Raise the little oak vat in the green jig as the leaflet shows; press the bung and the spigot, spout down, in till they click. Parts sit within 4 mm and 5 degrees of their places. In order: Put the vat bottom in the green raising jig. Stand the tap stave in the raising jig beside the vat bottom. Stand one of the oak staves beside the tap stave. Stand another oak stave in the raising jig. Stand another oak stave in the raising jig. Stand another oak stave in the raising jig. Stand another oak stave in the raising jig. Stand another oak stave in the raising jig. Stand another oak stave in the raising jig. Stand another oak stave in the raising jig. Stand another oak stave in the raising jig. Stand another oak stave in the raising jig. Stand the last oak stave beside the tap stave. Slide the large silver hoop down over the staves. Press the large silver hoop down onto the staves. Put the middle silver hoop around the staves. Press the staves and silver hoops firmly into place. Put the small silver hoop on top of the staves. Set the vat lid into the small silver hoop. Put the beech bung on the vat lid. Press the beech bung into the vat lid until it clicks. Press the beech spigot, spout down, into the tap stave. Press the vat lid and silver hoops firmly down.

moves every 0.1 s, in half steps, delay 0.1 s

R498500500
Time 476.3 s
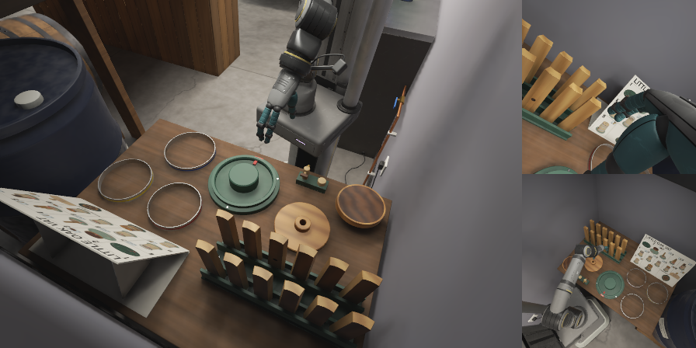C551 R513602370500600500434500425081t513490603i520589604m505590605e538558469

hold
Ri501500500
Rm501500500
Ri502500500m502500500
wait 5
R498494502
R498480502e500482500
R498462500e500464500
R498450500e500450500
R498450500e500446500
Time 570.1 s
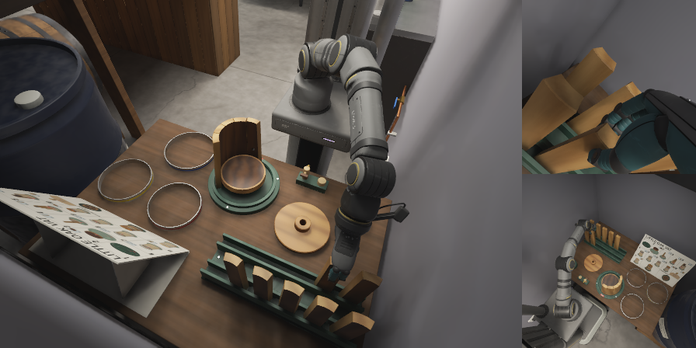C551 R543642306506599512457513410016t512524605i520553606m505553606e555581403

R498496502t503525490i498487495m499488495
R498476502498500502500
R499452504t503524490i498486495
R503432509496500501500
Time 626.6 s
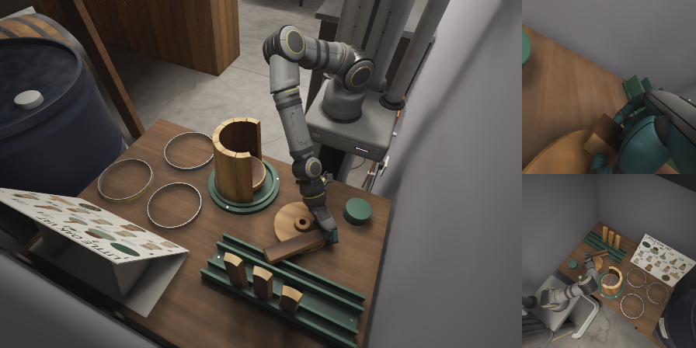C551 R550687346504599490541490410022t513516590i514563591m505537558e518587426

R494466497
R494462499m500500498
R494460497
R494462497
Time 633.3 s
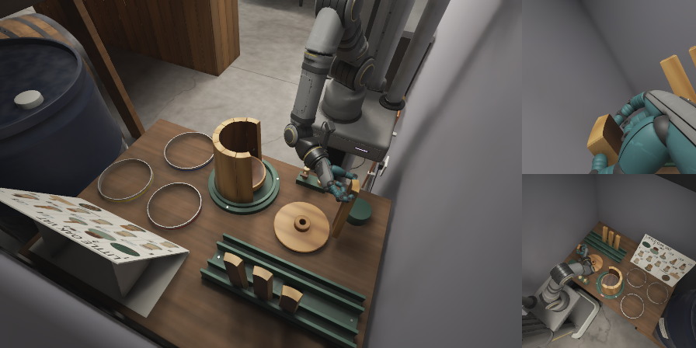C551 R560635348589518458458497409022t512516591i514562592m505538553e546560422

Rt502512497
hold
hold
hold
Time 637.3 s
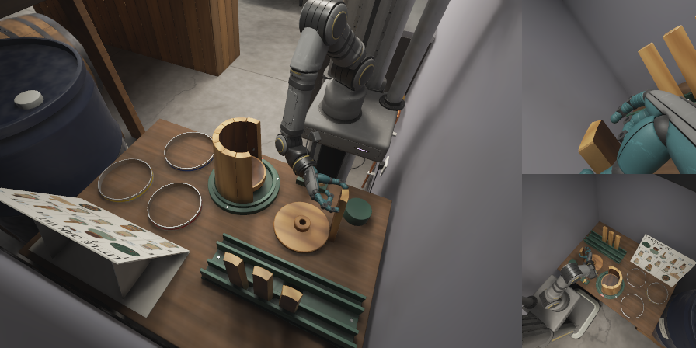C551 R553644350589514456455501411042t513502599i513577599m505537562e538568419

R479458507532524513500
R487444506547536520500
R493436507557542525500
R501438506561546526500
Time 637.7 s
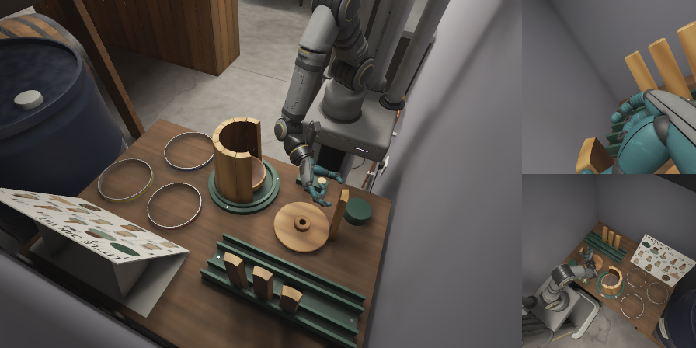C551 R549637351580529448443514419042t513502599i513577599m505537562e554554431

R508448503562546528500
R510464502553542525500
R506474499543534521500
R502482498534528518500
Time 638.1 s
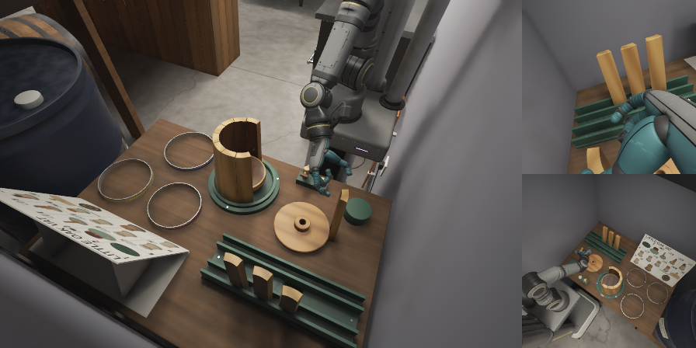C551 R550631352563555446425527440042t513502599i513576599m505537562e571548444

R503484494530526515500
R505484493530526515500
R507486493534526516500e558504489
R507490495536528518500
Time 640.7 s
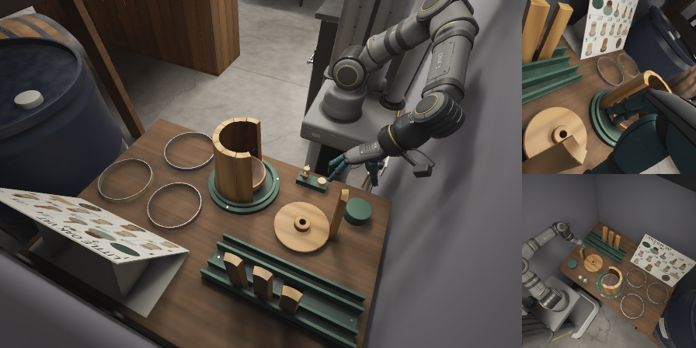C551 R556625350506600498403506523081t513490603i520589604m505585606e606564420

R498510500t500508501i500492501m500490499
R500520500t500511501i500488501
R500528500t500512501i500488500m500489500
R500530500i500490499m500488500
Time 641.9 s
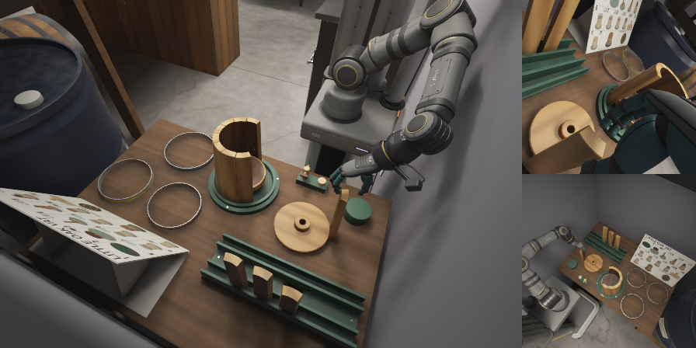C551 R556636350506600498403506523039t513511605i520562605m505562605e608567418

Rt500504500i500499500m500499500
Ri500501500m500501500
R498506500502500500500
R498520500
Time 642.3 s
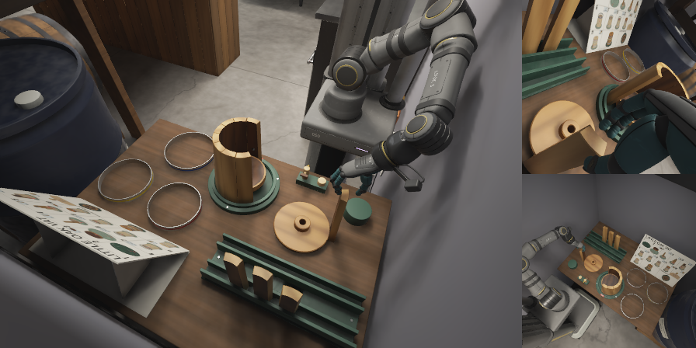C551 R556636350506600498403506523032t513517605i520561605m505561605e608567418

R498536500
R498544500500502500500
R498540500t500505500i500495500m500495500
Rt500511500i500489500m500489500
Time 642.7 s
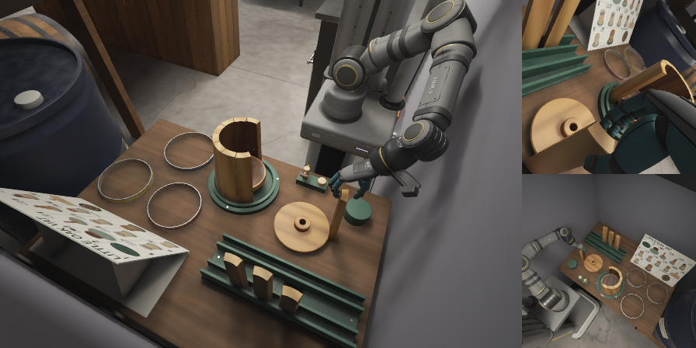C551 R556641350505600499403505523032t513517605i520562605m505562605e609569416

Rt500512500i500488500m500488500
Rt500503499i500498499m500499499
Rt501511496i499495498m500496498
Rt502521492i499491497m499492496
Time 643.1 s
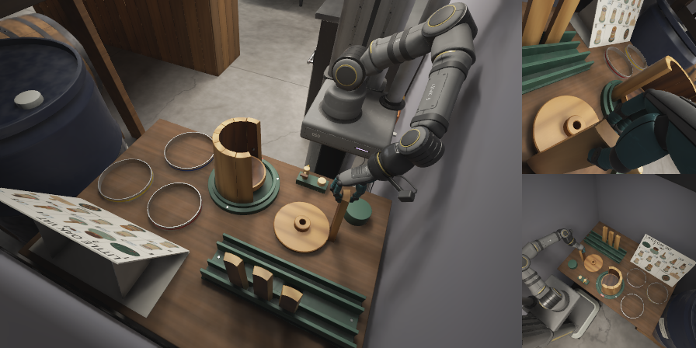C551 R556644350505600499403505524016t513525605i520553606m505553606e610570415

Rt503526490i498487496m499488495
Rt503524490m499488495
R498490500i498487495m500488495
R500470500t502524490e490484511
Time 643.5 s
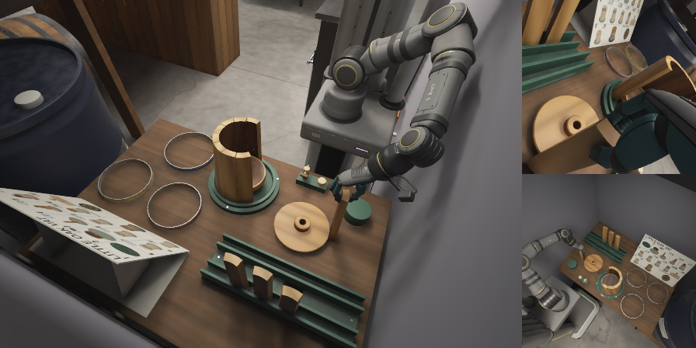C551 R556644350505600499403505524013t513528604i519553605m505553605e610570415

R500448500i499486495
R500434500
R489432504500502500500
R472440512500508500500
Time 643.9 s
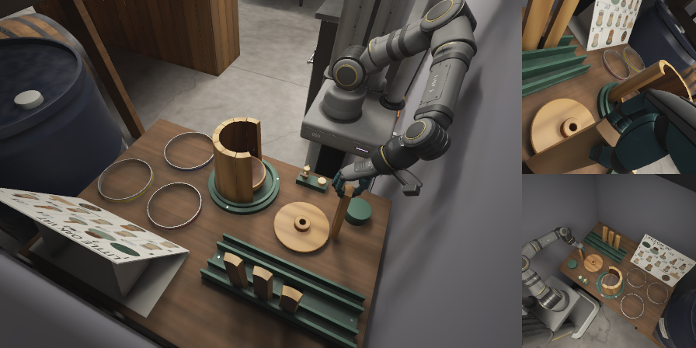C551 R557637350505600499403505524013t513527604i520552605m506553605e608567417

R444454521500518500500
R422474532500528498500
R405488539500534498500
R398496544500538500500e466500470
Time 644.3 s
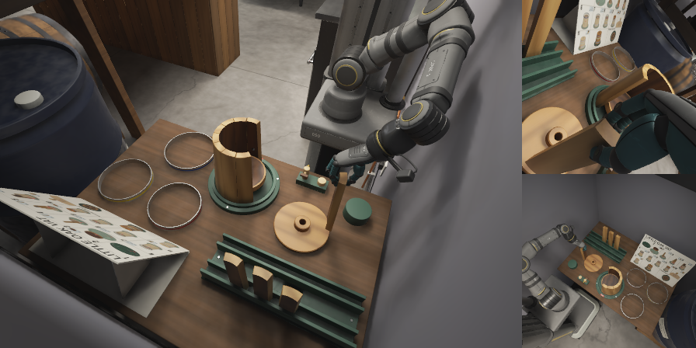C551 R548629354506600498406506534013t512527604i521552605m506553605e604565417

R394498544500538500500
R393498546500540500500
R395498546500540500500t504524489i497488495m498487494
R397498546500542502500
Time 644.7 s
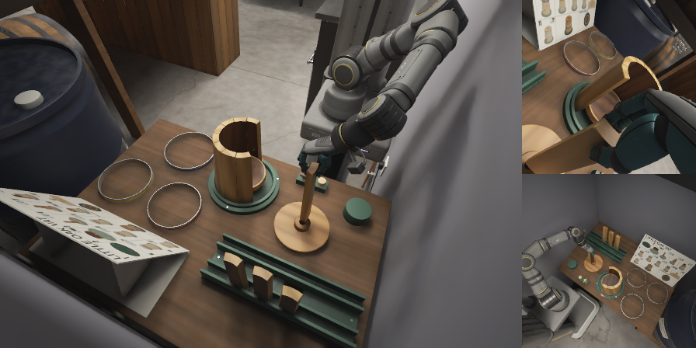C551 R533629360506600497415506552013t512527604i521552605m506553605e599565412

R401500547500546502500
R407504550500552502500
R415508551500548500500e445518461
R429514553500534500500e455510475
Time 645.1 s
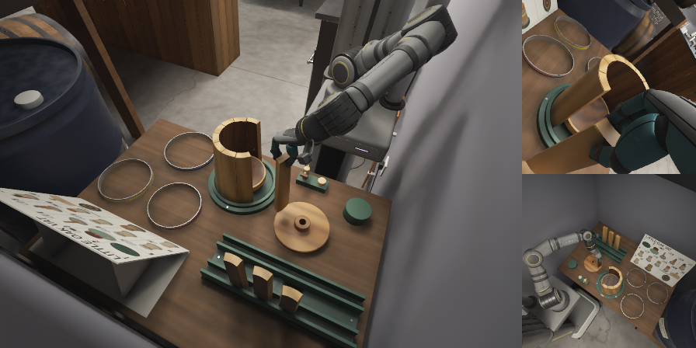C551 R516629368504600496431506572013t513528604i519553605m505553605e592568405

R443518552500520500500e467502489
R455522552
R467518541
R479512527
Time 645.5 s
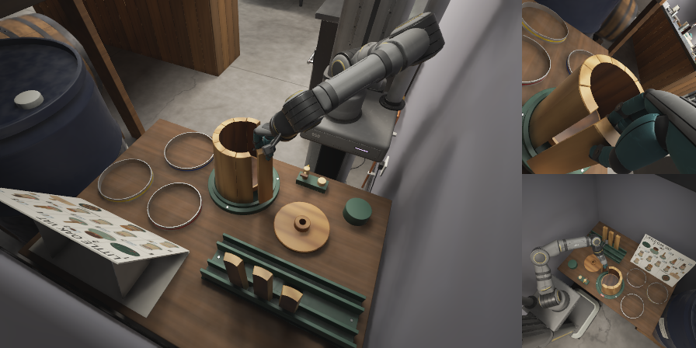C551 R506632376503600495444506582013t513528604i519553605m505553605e585570401

hold
hold
hold
hold
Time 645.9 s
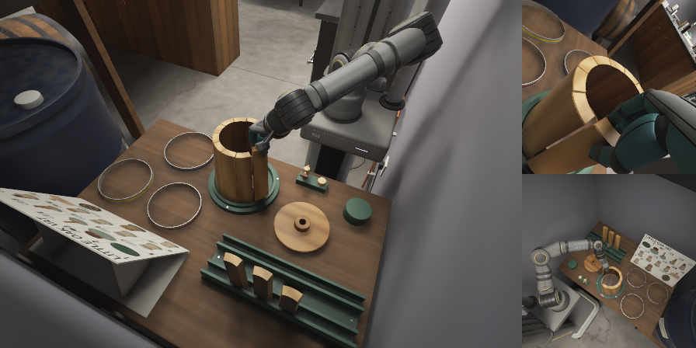C551 R503633380503600495444506583013t513528604i519553605m505553605e585569401

R495500503500496500500
R491502507500494500500t502524490m500488495
R489502508500492500500
R488504510500492500500
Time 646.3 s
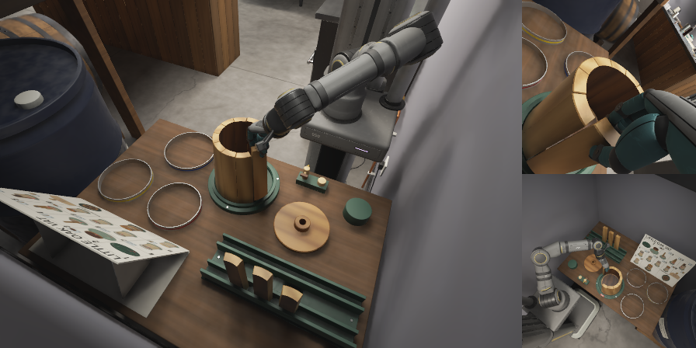C551 R502634380503600495442506581013t513528604i519553605m506553605e585569402

R491510507
R493518505
R496524501
R498522502
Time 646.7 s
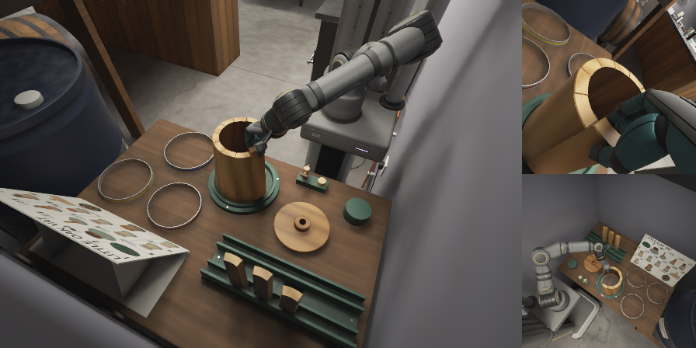C551 R501636381503600495440506579013t513527604i519553605m506553605e584569402

R500520502
R498516500
R498510500
hold
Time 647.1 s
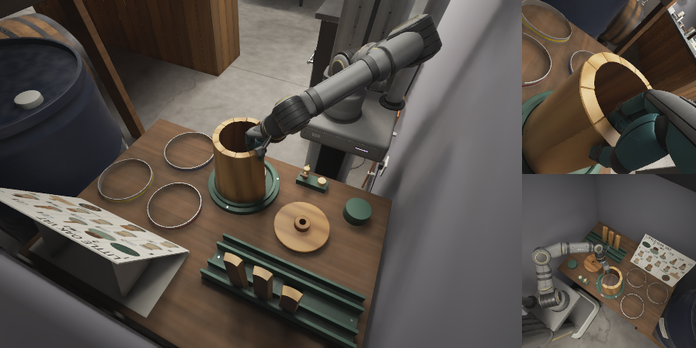C551 R501639382503600495440506580013t513527604i519553605m506553605e584570400

hold
Rt501518493i499490497m499491496
Rt500506498i500497499m499497499
Rt500499500i500501500m500501500
Rt500499500i500501500m500501500
Rt500499500i500502500m501502500
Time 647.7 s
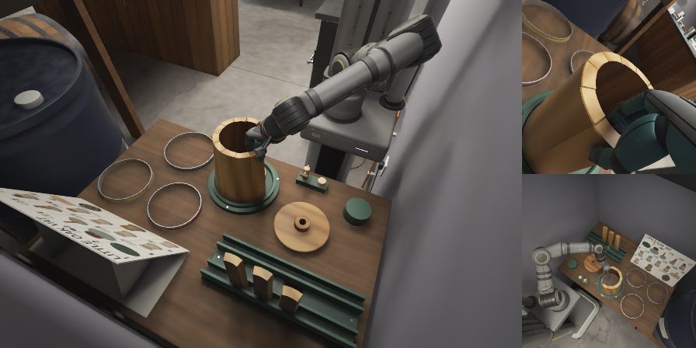C551 R501639382503600495440506580017t513525604i520554605m506554605e584570400

Rt500498500i500502500m500502500
Rt500494500i500506500m500506500
Rt500492500i500508500m499507500
Ri500506500m499505500
Ri500502500
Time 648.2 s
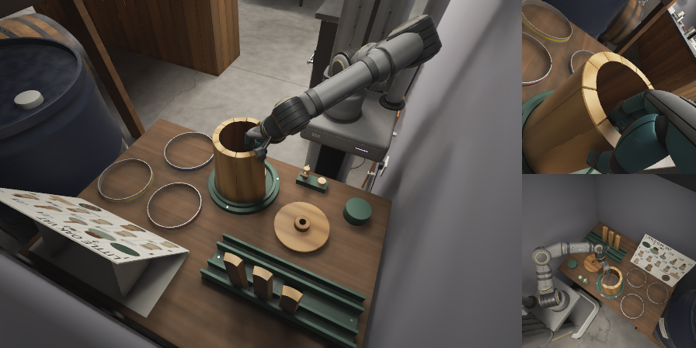C551 R501640382503600495440506580029t513519604i520561605m506560605e584570400

R500496500
R500474500
R498448500
R498424502
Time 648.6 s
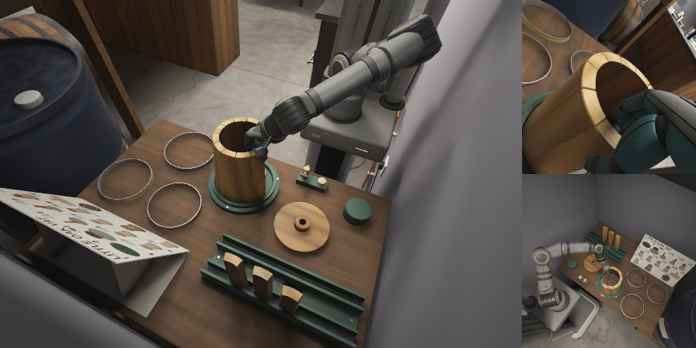C551 R501637382503600495440506580032t512517604i520562605m505561605e584569401

R498412502
R500412500e498474526
R500422500500500500500
R498446500
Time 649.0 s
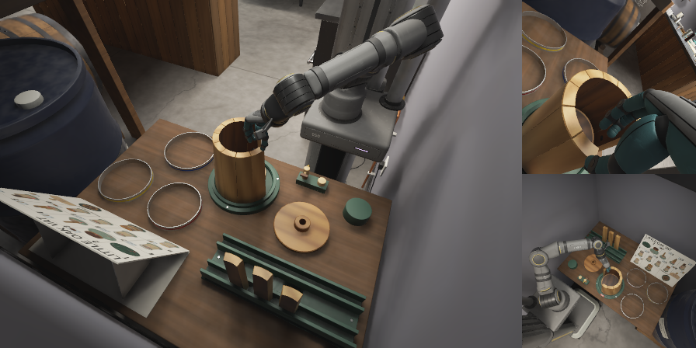C551 R501625382503600495440506579032t513517604i520562605m505561605e585567404

hold
hold
hold
hold
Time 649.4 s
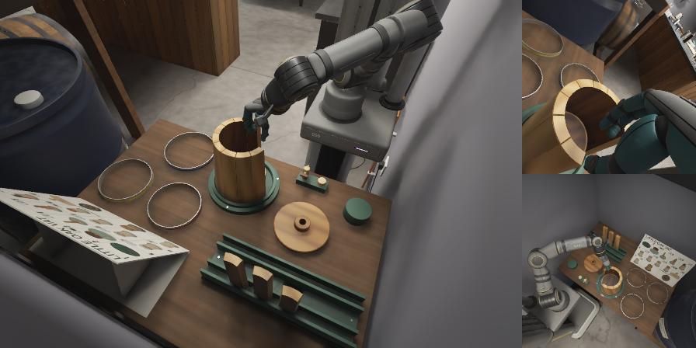C551 R501618382503600495440506580032t513517604i520561605m505561605e584565406

hold
R500496498500498500500
R503488492498494502500
R507472483493488503500
R510456473489480504500
R516440464485472506500
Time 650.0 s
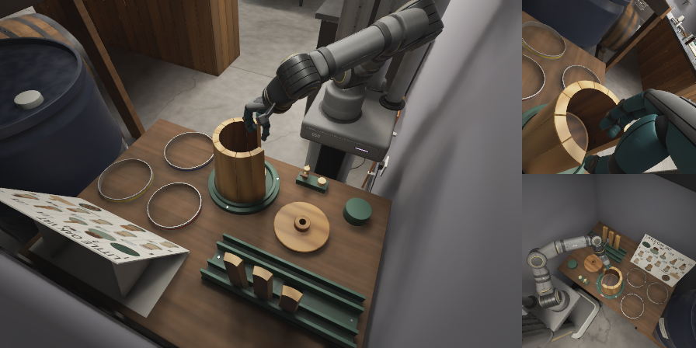C551 R502617380502600494437506578032t513517604i520561605m505561605e585564407

R521426457483464505500e522474542
R526412453481456507500e522472550
R530400452476450508500e521470560
R532392452474446508500
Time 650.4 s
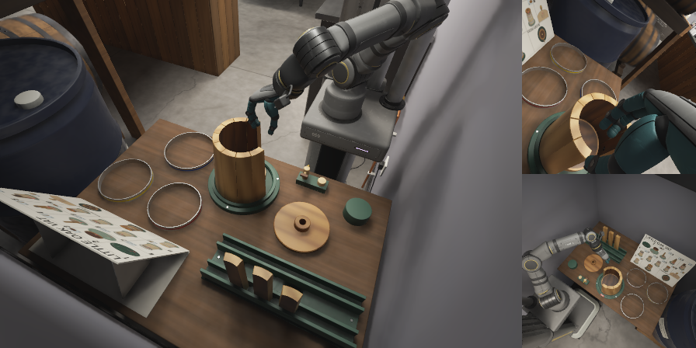C551 R506603372501599484421511561032t513517604i520561605m505561605e589558417

R531388456472442508500
R529390460472440508500
R524396465474438508500e479466582
R517406470475438506500e465468579
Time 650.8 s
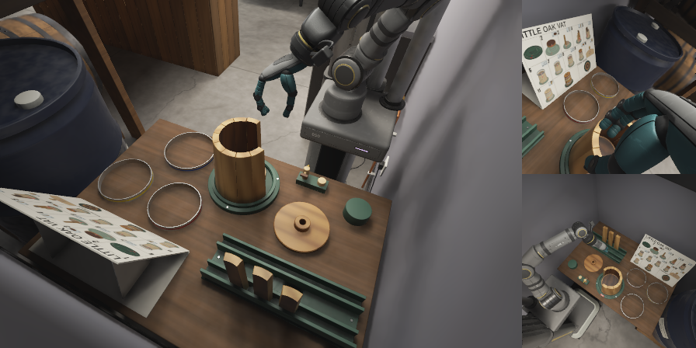C551 R511584364504595469405514529032t513517604i520561605m505561605e589553430

R507422471477436506500e448472573
R495442467481438505500e436478561
R486466461485438504500e424486545
R481490452489440504500e417492527
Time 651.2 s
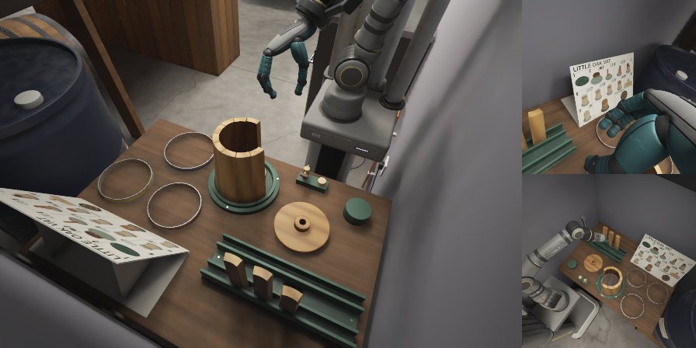C551 R513572360512591461401511496032t513517604i520561605m505561605e582549439

R479516442493442505500
R481540430499444508500
R484562421505446509500e424512470
R492580414508448511500e432518455
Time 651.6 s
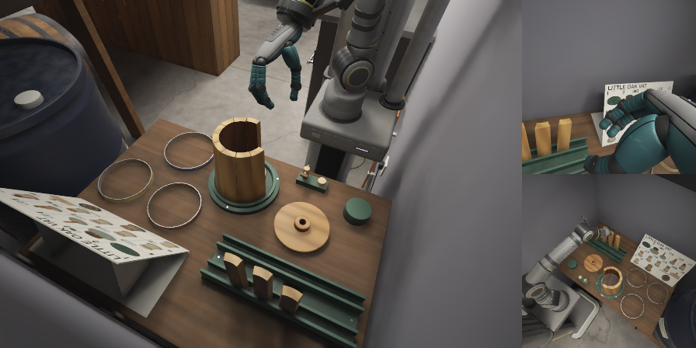C551 R510574350523591465409507459032t513517604i520561605m505561605e565549441

R504596410514450514500e445522441
R514606409516452517500e458524433
R524608413517454519500e471526429
R533606418519456521500e485528427
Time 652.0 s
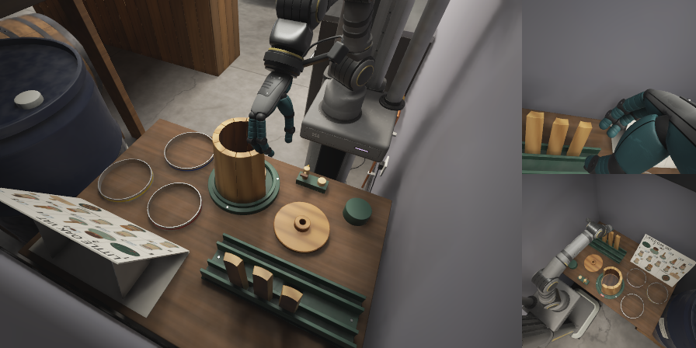C551 R510588337525594477422505437032t513517604i520561605m505561605e558552433

R538602425519458523500e495530430
R541594434518460525500e504528434
R541584444517464523500e509526441
R538572453515468523500e514524450
